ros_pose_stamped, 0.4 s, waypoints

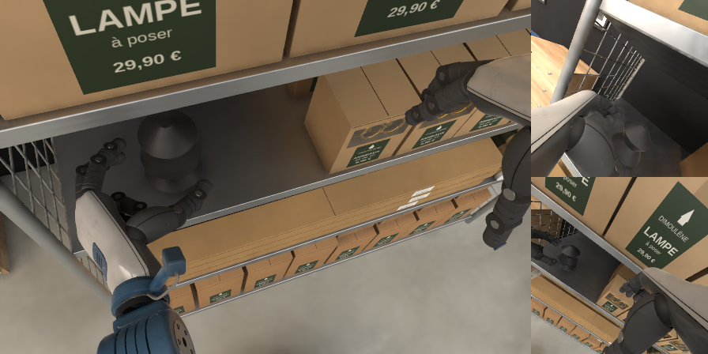R 401 -120 1334, 0 0 -100, 100 0 0, 136, tips 21 -15 175, 30 148 177, 6 149 178, -18 150 173, -40 147 146. L 588 195 1162, 68 -61 -41, -67 -74 0, 120, tips 21 4 176, 33 -137 178, 9 -137 178, -14 -57 94, -30 -56 85. Camera 270 203 1747, 40 -24 -89, -34 -93 10
right_pose: {position: {x: 0.4008, y: -0.1196, z: 1.3340}, orientation: {x: -0.707, y: -0.707, z: 0.001, w: 0.001}}
right_gripper: {position: 0.1363}
right_thumb: {thumb_x: 0.0212, thumb_y: -0.0155, thumb_z: 0.1753}
right_index: {index_x: 0.0299, index_y: 0.1484, index_z: 0.1770}
right_middle: {middle_x: 0.0056, middle_y: 0.1491, middle_z: 0.1780}
right_ring: {ring_x: -0.0178, ring_y: 0.1497, ring_z: 0.1727}
right_little: {little_x: -0.0399, little_y: 0.1470, little_z: 0.1459}
left_pose: {position: {x: 0.5880, y: 0.1949, z: 1.1618}, orientation: {x: 0.783, y: -0.299, z: 0.509, w: 0.197}}
left_gripper: {position: 0.1199}
left_thumb: {thumb_x: 0.0213, thumb_y: 0.0043, thumb_z: 0.1763}
left_index: {index_x: 0.0335, index_y: -0.1370, index_z: 0.1781}
left_middle: {middle_x: 0.0086, middle_y: -0.1368, middle_z: 0.1778}
left_ring: {ring_x: -0.0140, ring_y: -0.0571, ring_z: 0.0937}
left_little: {little_x: -0.0305, little_y: -0.0558, little_z: 0.0848}

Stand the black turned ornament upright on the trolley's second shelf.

right_pose: {position: {x: 0.4002, y: -0.1195, z: 1.3340}, orientation: {x: -0.707, y: -0.707, z: 0.001, w: 0.000}}
left_pose: {position: {x: 0.6348, y: 0.1731, z: 1.1573}, orientation: {x: 0.765, y: -0.291, z: 0.537, w: 0.205}}
left_gripper: {position: 0.1029}
left_thumb: {thumb_x: 0.0215, thumb_y: -0.0100, thumb_z: 0.1773}
left_index: {index_x: 0.0334, index_y: -0.1307, index_z: 0.1781}
left_middle: {middle_x: 0.0086, middle_y: -0.1299, middle_z: 0.1778}
left_ring: {ring_x: -0.0140, ring_y: -0.0571, ring_z: 0.0907}
left_little: {little_x: -0.0295, little_y: -0.0558, little_z: 0.0818}
